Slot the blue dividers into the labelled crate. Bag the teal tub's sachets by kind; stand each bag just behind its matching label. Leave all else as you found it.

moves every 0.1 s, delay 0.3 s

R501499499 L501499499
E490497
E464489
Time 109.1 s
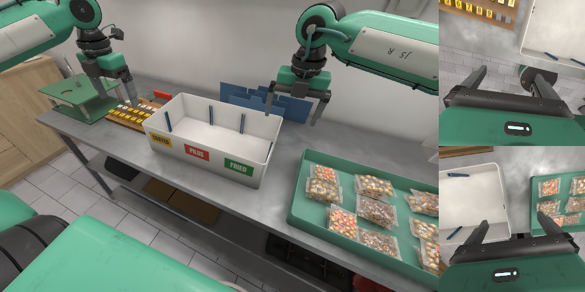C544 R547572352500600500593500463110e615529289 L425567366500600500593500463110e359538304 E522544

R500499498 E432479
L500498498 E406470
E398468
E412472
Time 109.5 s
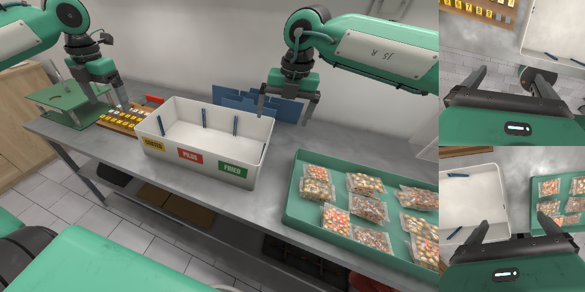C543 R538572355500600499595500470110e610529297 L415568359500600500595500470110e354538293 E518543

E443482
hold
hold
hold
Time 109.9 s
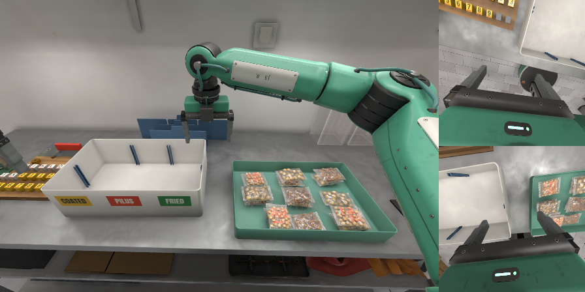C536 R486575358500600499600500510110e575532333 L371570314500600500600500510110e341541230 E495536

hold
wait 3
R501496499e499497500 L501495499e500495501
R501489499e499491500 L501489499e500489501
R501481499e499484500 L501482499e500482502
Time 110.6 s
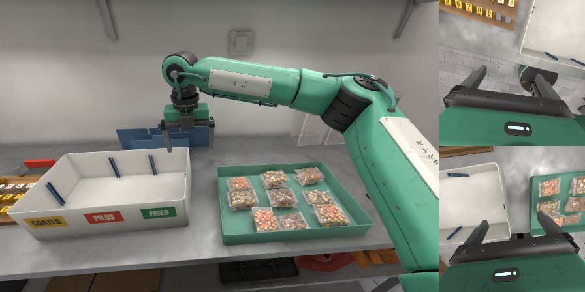C535 R478575356500600499599500516110e568533338 L366571306500600500599500516110e341542219 E492534

R502476499e498480500 L502476499e500477502
R502473499e498478500 L502472499e501475502
R501475499e498479500 L501475499e501477502
R501478499e498480500 L501478499e500479502
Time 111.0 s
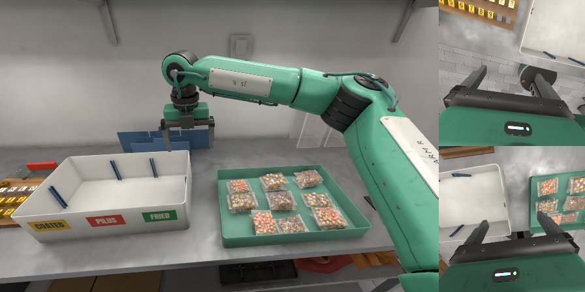C535 R478574356500600499599500516110e568534337 L366570306500600500599500516110e341543219 E492534

R501480499e498481501 L501479499e500479502
R501480499e499481501 L501479499e500478501
R501478499e498480501 L502478499e500476501
R501476499e498478500 L502476499e501475501
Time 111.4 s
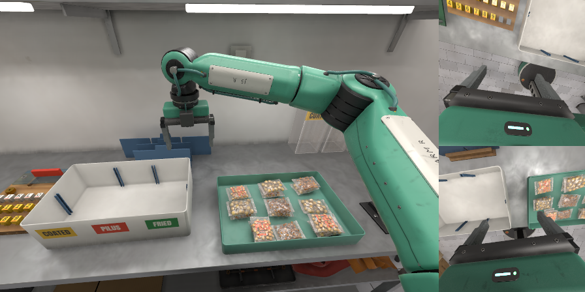C535 R478573356500600499599500516110e568533337 L366569306500600500599500516110e341542220 E492534

R501478499e498480500 L501478499e500478502
R502479499e499481500 L501479499e500479502
R501480499e499481501 L501480499e500479501
R501484499e499482501 L502483499e500480501
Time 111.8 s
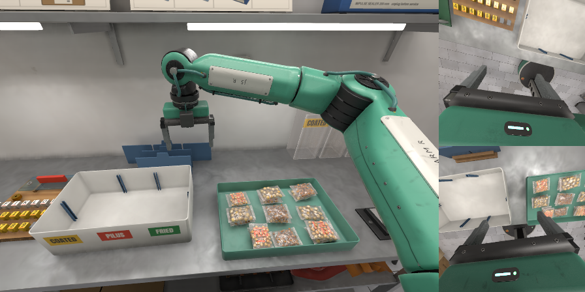C535 R477573356500600499599500516110e568533337 L366569306500600500599500516110e341542220 E492534

R501491499e499490501 L502490499e499488501
L501497499e500495501
hold
hold
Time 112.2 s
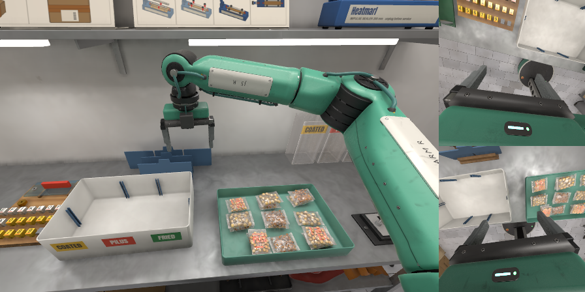C535 R477575356500600500599500516110e568533337 L366570306500600500599500516110e341542220 E492534

hold
R504499497
R514500491
R526501484
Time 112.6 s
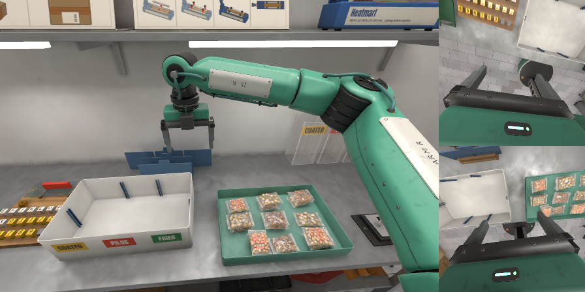C535 R477575356500600499599500516110e568533337 L366571306500600500599500516110e341542219 E492534

R537501478
R544501473
R546501471
R545502472e544502487
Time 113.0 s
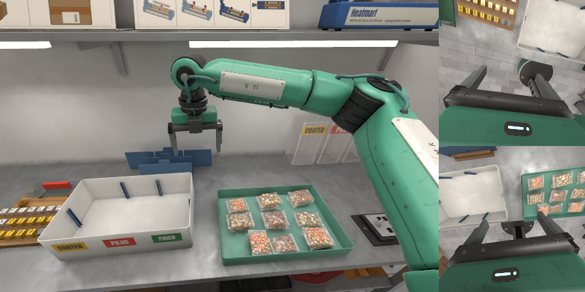C535 R485576352500600500599500516110e574533337 L366571306500600500599500516110e341542219 E492534

R545502472e545501484
R546502472
R546502471
R546503472
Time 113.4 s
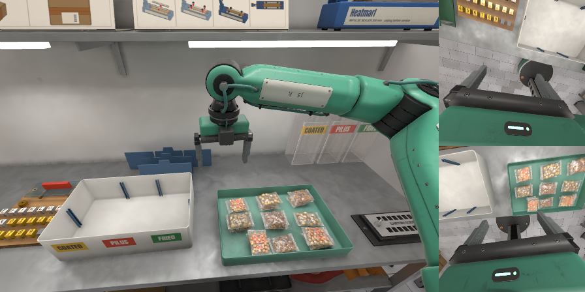C535 R504577341500600500599500516110e593534333 L366571306500600500599500516110e341542219 E492534

R546503472
R545502472
R541502474e538505471
R534502478e531505474
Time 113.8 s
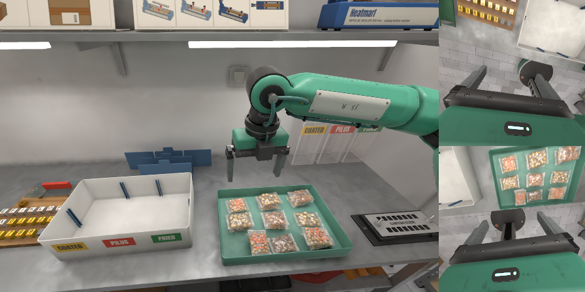C535 R523578330500600500599500516110e612537325 L366571306500600500599500516110e341542219 E492534

R521500487
hold
hold
R500500499
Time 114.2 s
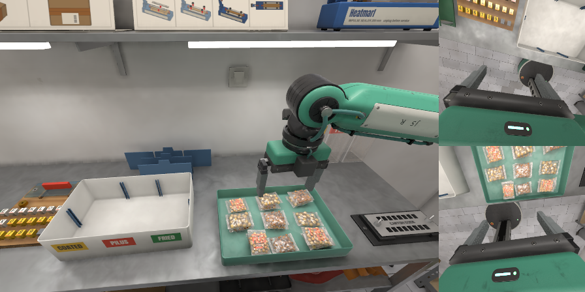C535 R538580320500600500599500516110e629540313 L366571306500600500599500516110e340542220 E492534

hold
R500500498500500501500
R498500497499501502500
R495500494497502504500
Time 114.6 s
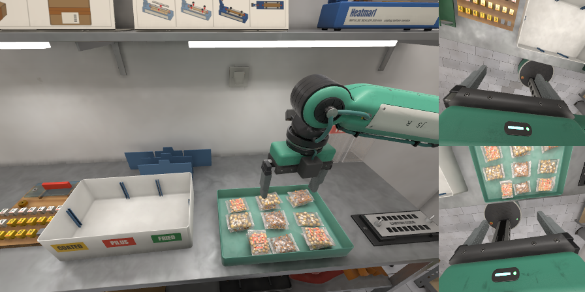C535 R539580320500600499599500516110e631540312 L366571306500600500599500516110e341542220 E492534

R492500492495504507500
R489500490494505509500
R486499487492506512500
R483498484490508514500
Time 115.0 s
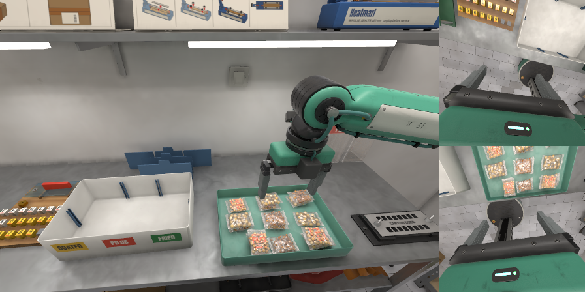C535 R537580319496600496599505514110e631541312 L366571306500600500599500516110e341542220 E492534

R480495483488510515500
R478492482486511517500e508509493
R476487483484513519500
R475482484481515520500
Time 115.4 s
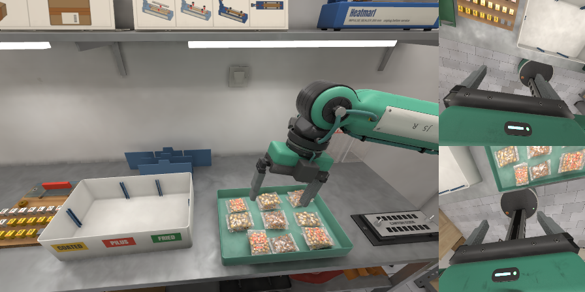C535 R531579313477596485597523501110e633544310 L366571306500600500599500516110e340542220 E492534

R474477485479517521500
R475471489476519522500
R477464494474521522500
R480459501471523522500
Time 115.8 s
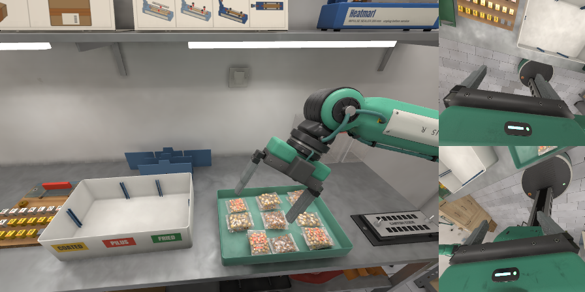C535 R520574306449580470586545474110e637549307 L366571306500600500599500516110e340542220 E492534

R484455508469524523500
R489453517467525523500
R496452526464526523500
R504454536462527524500
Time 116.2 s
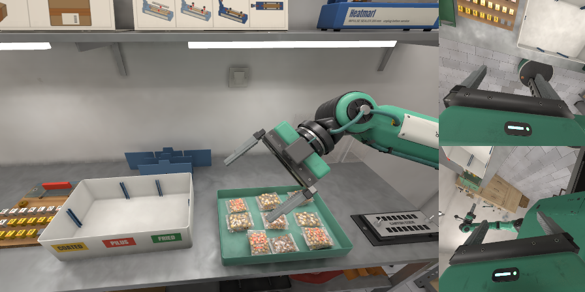C535 R510558305418546466555547431110e642555302 L366571306500600500599500516110e340542220 E492534

R513459545461528524500
R522466553459528523500
R532475559458528523500
R541485562458529524500
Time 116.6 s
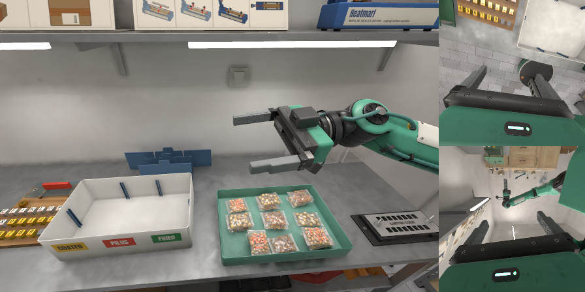C535 R509539318401502489511511401110e648560294 L366571306500600500599500516110e340542220 E492534

R549498562457531523500
R556511560457531523500
R562522553459531522500
R568534545459532522500
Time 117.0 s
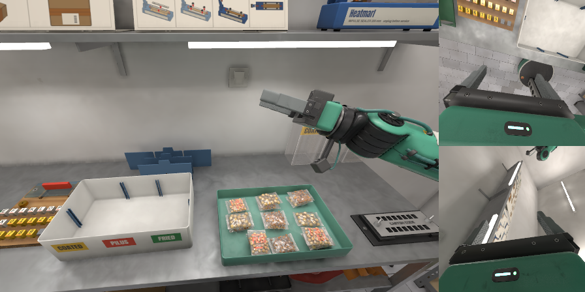C535 R523530343410478537478449417110e653563283 L366571306500600500599500516110e340542220 E492534

R572543535460533522500
R574546523459533524500
R570543510460531527500
R563538498463529528500
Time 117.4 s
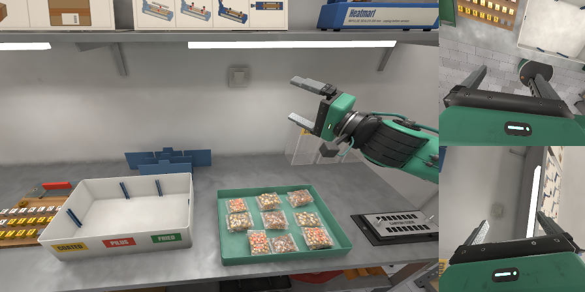C535 R549542365443493582477406475110e657563272 L366571306500600500599500516110e340542220 E492534

R556535488465528528500
R549533479467528526500
R543531472469528524500e501489481
R536527467471527522500e501488482
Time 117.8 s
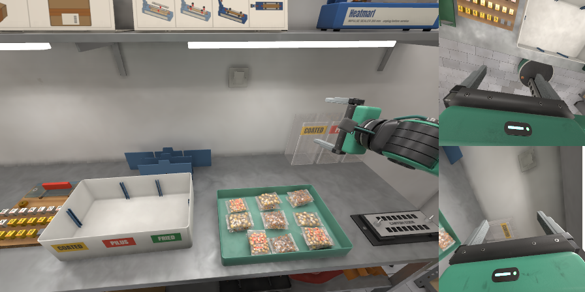C535 R577560369478530593517407534110e660560261 L366571306500600500599500516110e340542220 E492534

R530524463473526520500e501488482
R524520460474524517500e501491484
R519516458476522515500e500492485
R514512458478521513500e499492488
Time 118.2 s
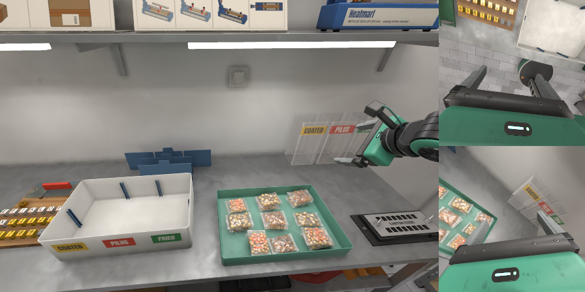C535 R594573358496564576562442553110e661555252 L365571306500600500599500516110e340542220 E492534

R511508459479519511500e499490488
R508505461480517509500
R506502464483515508500
R504500468485513506500
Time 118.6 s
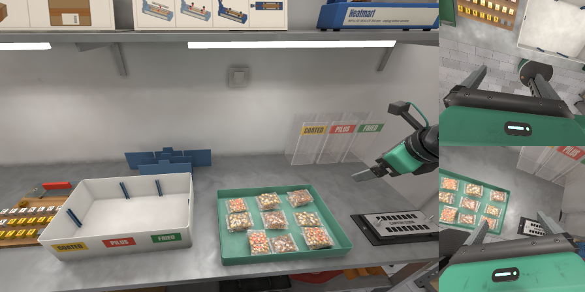C535 R602579341500586551587475543110e661550244 L365571306500600500599500516110e340542220 E492534

R503499471486511505500
R502498476489509504500
R501498480491508503500
R500498484493506502500
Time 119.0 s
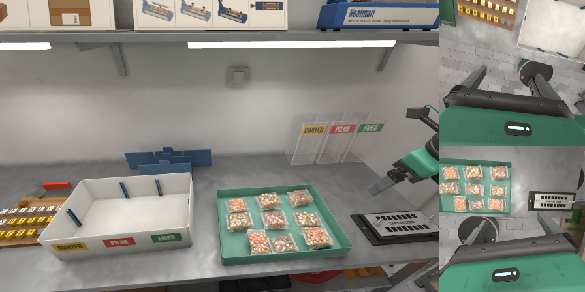C535 R604580326499596528596493527110e661547239 L365571306500600500599500516110e340542220 E492534

R500498489495504501500
R501498494
R501499497499500501500
hold
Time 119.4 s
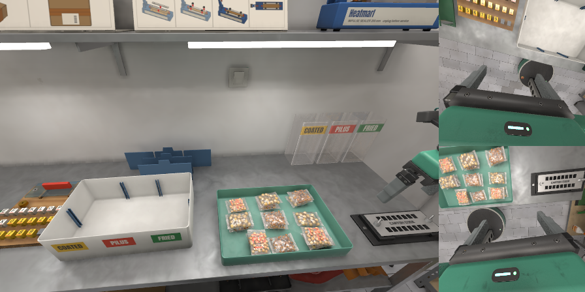C535 R605579319498599516598499517110e660545237 L365571306500600500599500516110e340542220 E492534

R500499499500500500500
hold
E503500
E521500
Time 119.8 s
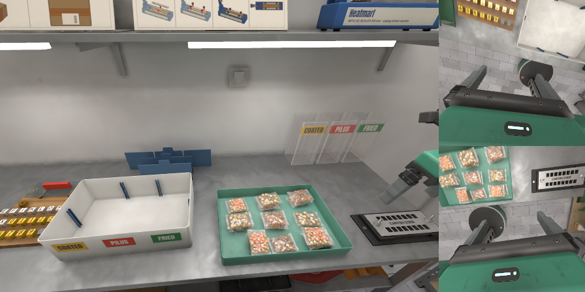C535 R605579318497599515599500517110e660545236 L365571306500600500599500516110e340542220 E492534

E550500
E578500
E590500
E580500
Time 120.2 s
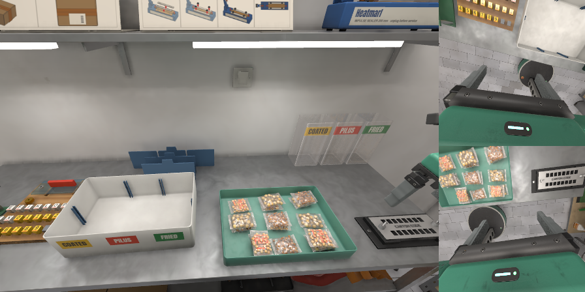C535 R608579313498599515599500513110e660545230 L369571312500600500599500512110e340542227 E494534

E552500
hold
hold
hold
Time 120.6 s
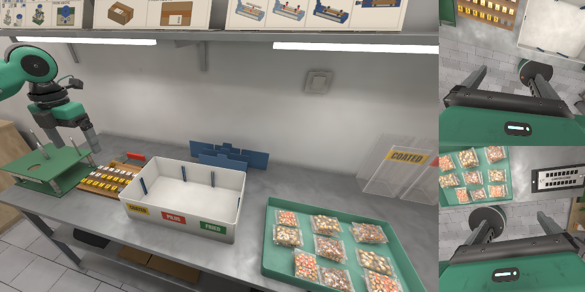C535 R631579272503599515598500478110e652545175 L406571352500600500597500477110e349542282 E514534

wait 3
B500500499
B502499490
B504498474
B507496457
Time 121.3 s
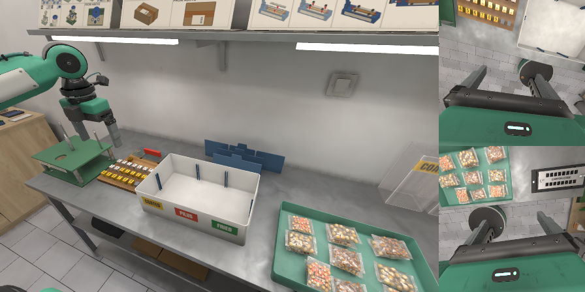C535 R633579264504599514596500472110e649545167 L413571357500600500596500472110e353542290 E517534

B509495445
B511494436
B511494432
B511494433
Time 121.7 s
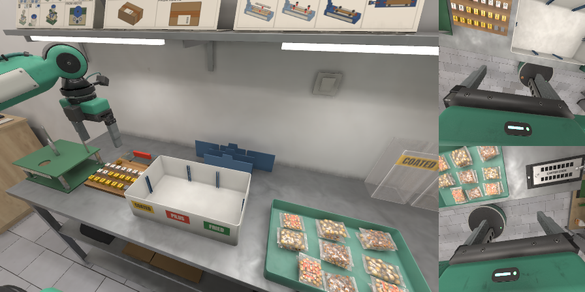C534 R634579264504599514596500473110e649545167 L413571357500600500596500472110e353542290 E517534

B510494439
B509495450
B506497465
B503499481
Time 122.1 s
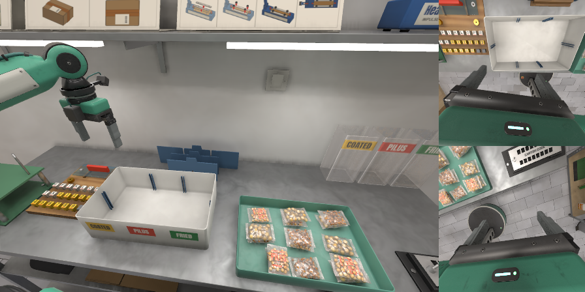C535 R633579264504599514596500472110e648545167 L413571357500600500596500472110e353542290 E517534

hold
hold
hold
hold
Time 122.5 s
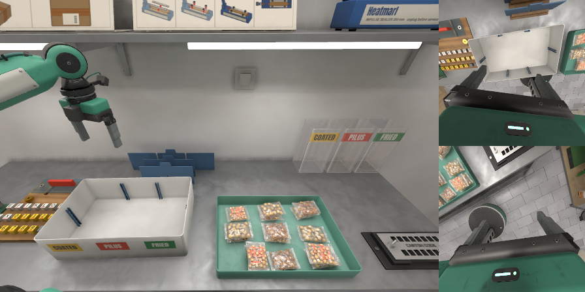C535 R633579264504599514596500473110e648545167 L413571357499600500596501472110e352542290 E517534

L499506510500506500460e503501506
L496513521500513500460e505500510
L495518527500516500460
L495518529501517500460
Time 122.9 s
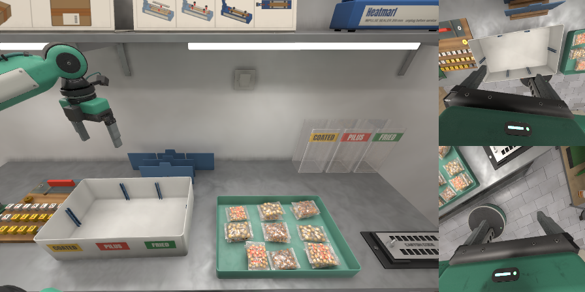C535 R633579264504599514596500473110e649545167 L413571357500600500596500472110e353542290 E517534

L495519528501518500500
L496518528501518500500e509501516
L495519529501518500500
L495519529500518500500
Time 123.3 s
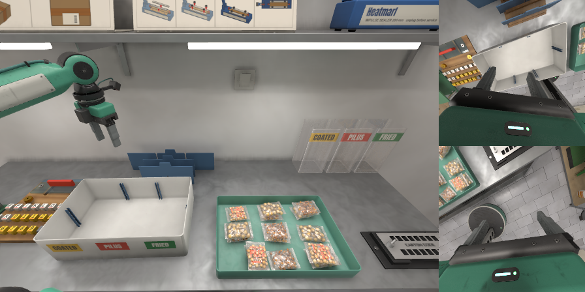C535 R633579264504599514596500473110e649545167 L411578368500600500588500452070e355541295 E517534

L495518529500518500500
L496518529501518500500
L495518529501518500500e513504519
L495518529501517500500
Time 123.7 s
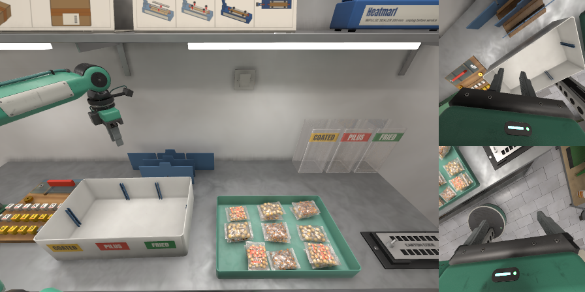C535 R633579264504599514596500472110e649545167 L409586380500600499571500430036e359540302 E517534

L495519529501517500500
L495518529501518500500
L495517530501518500500
L495517530501518500500
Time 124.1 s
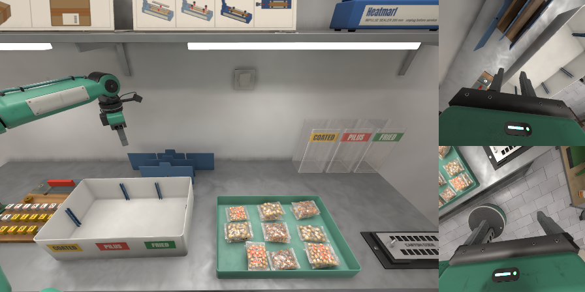C535 R633579264504599514596500472110e648545167 L407594393500600499551499414036e365541310 E517534

L496517529501518500500
L496517529501517500500
L496514525501515500500e523504521
L497511520501512500500
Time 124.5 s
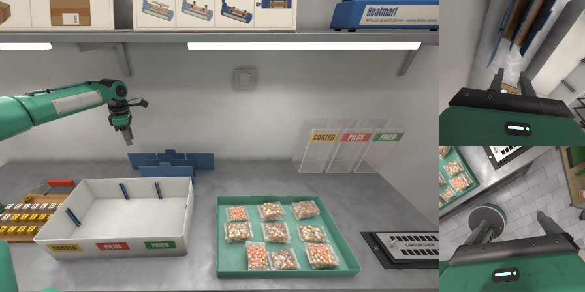C535 R633579264504599514596500472110e648545167 L405603406500600499526499403036e372543319 E517534

L498505511
L499500502501502500500
hold
hold
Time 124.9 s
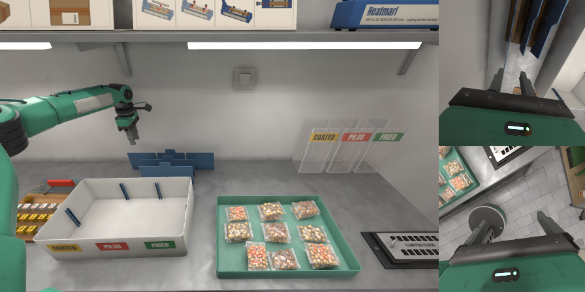C535 R633579264504599514596500473110e648545166 L403609417500600500504500400036e381545326 E517534

hold
hold
hold
hold
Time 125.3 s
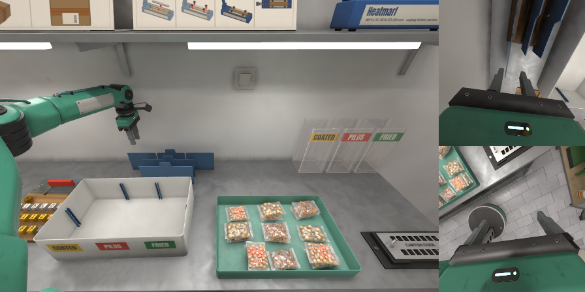C535 R633579264504599514596500472110e648545167 L403610418500600500502500400036e381545327 E517534

hold
L500498499
hold
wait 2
L520504500
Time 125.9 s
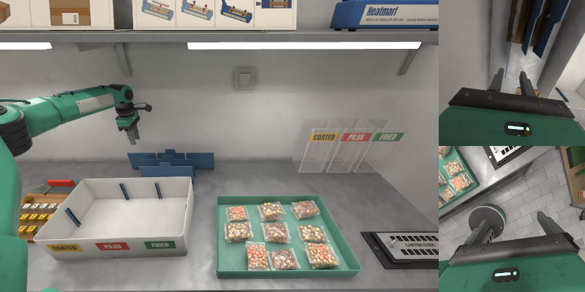C535 R633579264504599514596500473110e648545167 L403610418500600500502500400036e381545327 E517534

L541510502
L550512504e525500518
L549512504500501500500
L548513503500501500500
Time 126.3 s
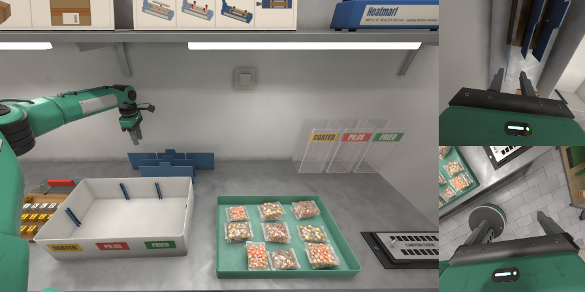C535 R633579264504599514596500472110e649545167 L409611419500600500502500400036e383545328 E517534

L544516503
L534518502
L522520501
L512520499e511507506
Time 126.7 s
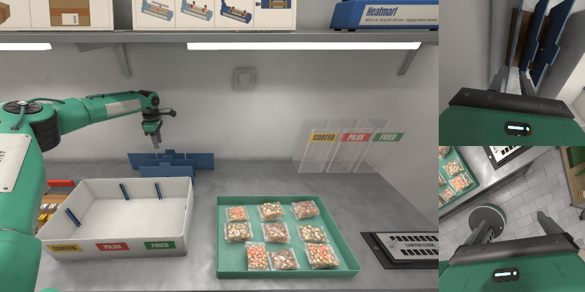C535 R633579264504599514596500472110e648545166 L429617421500600500501500400036e392546334 E517534

L508518499
L503510499
L501503499
hold
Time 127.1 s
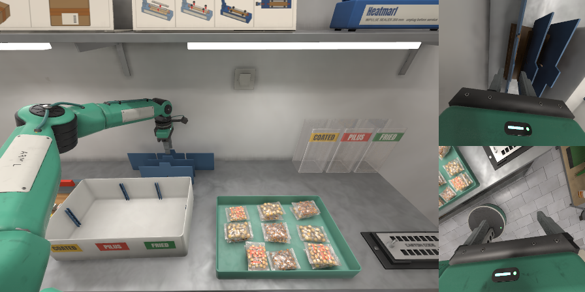C535 R633579264504599514596500472110e648545166 L438626422500600500501500400036e399550338 E517534

L499499499500500500464
hold
hold
L500499499
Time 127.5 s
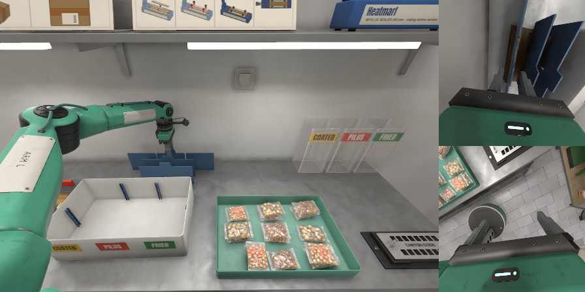C535 R633579264504599514596500472110e648545166 L439628422500600500501500400036e400551339 E517534

hold
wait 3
L500487499
L500474499
L499463496
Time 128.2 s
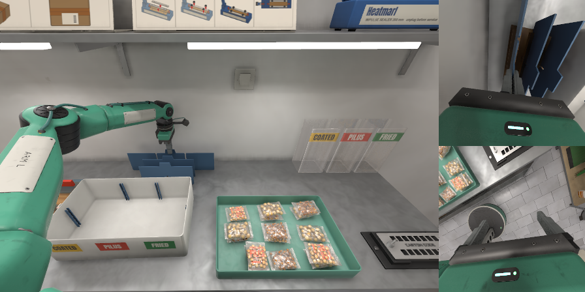C535 R633579264504599514596500472110e648545166 L439628422500600500501500400003e400551339 E517534

L499458492e495480494
L499452488e493477492
L500449485e491477490
L498449483e489479489
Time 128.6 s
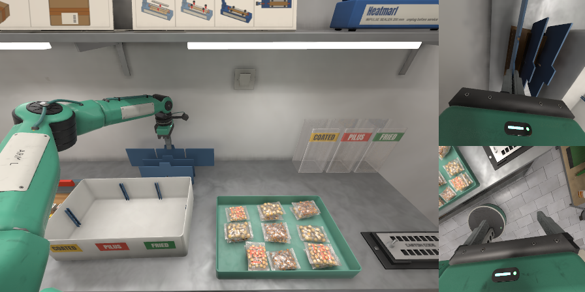C535 R633579264504599514596500472110e648545166 L439619421500600500501500400003e398547338 E517534

L495454480e487480487
L490470467
L485486454500499500500
L481494448
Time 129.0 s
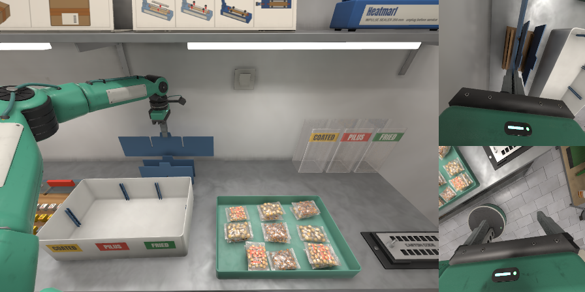C535 R633579264504599514596500472110e648545166 L439599416500600500501500400003e393537333 E517534

L482496448e461505469
L483497448499499499500e464506468
L483497447e465510467
L483496447e467515467
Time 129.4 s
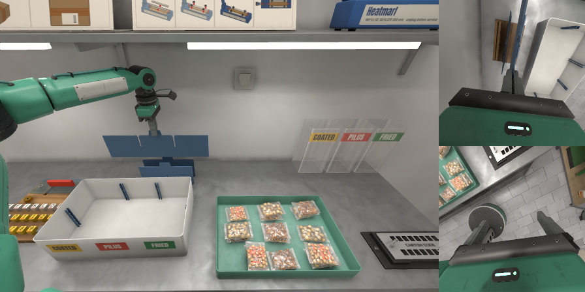C535 R633579264504599514596500473110e648545166 L434590399499600501502501400003e379535322 E517534

L482496447e469518466
L482497447499499500500
L483497447
L483498449
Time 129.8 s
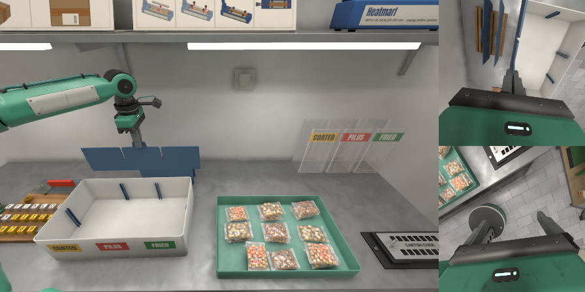C535 R633579264504599514596500473110e648545167 L427589377500600501503501400003e363539307 E517534

L484500453500499500500
L490507469
L496513487
L499515497
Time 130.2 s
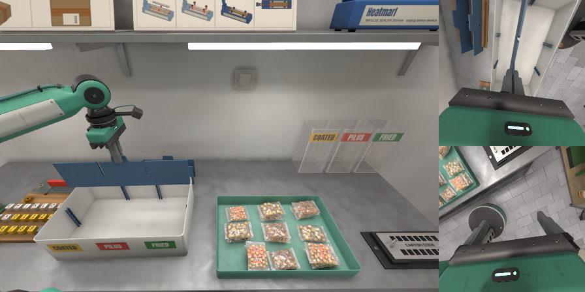C535 R633579264504599514596500473110e649545167 L420588355500600500504500400003e352550292 E517534

L500513499
L500507499
hold
hold
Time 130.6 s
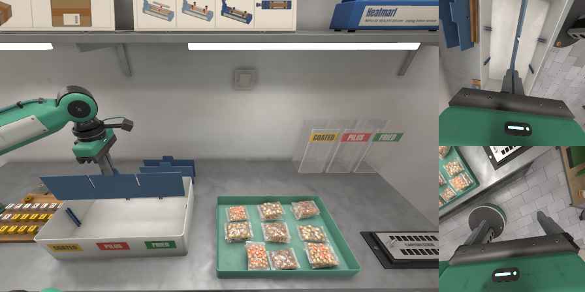C535 R634579264504599514596500473110e649545167 L417593347500600500505500400003e349557286 E517534

L500499499
hold
hold
hold
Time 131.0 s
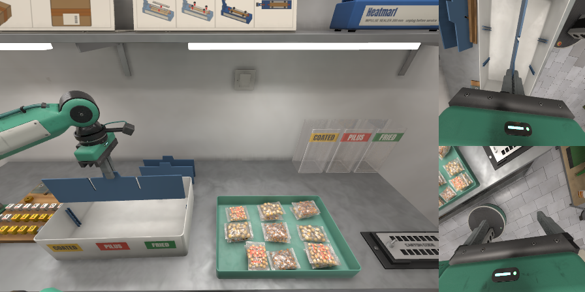C535 R633579264504599514596500473110e649545167 L417595347500600500505500400003e349557285 E517534

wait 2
L501503498499501500500
L503508497
L503512497
L501513498
L500513498
L500512499
